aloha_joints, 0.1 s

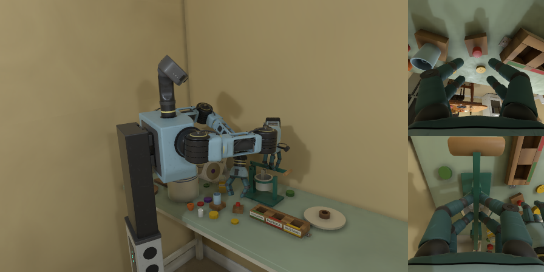R joints 86 9 -90 60 -93 88 31, 560 -32 189, 0 0 -100, -94 -35 0, 2, tips 18 -9 130, 19 10 130, -19 9 131, -19 -9 131. L joints 92 16 -117 97 -71 54 21, 356 -27 94, -26 -22 -94, 65 -76 0, 41, tips 19 29 131, 19 -29 131, -19 -29 131, -19 29 131. Torso joints 803. Base. Camera -322 -1136 778, 41 87 -29, 90 -44 -5
[1.605, 0.277, -2.040, 1.700, -1.241, 0.949, 0.370, 0.37, 0.019, 0.029, 0.131, 0.019, -0.029, 0.131, -0.019, -0.029, 0.131, -0.019, 0.029, 0.131, 1.508, 0.157, -1.571, 1.051, -1.623, 1.530, 0.541, 0.02, 0.018, -0.009, 0.130, 0.019, 0.010, 0.130, -0.019, 0.009, 0.131, -0.019, -0.009, 0.131, 0.803, 0.000, 0.000, 0.000]

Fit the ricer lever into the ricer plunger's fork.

[1.605, 0.274, -2.039, 1.698, -1.240, 0.950, 0.369, 0.37, 0.019, 0.029, 0.130, 0.019, -0.029, 0.131, -0.019, -0.029, 0.131, -0.019, 0.029, 0.131, 1.509, 0.166, -1.571, 1.064, -1.623, 1.531, 0.544, 0.00, 0.018, 0.010, 0.120, 0.019, -0.020, 0.111, -0.019, -0.022, 0.110, -0.019, 0.020, 0.111, 0.803, 0.000, 0.000, 0.000]
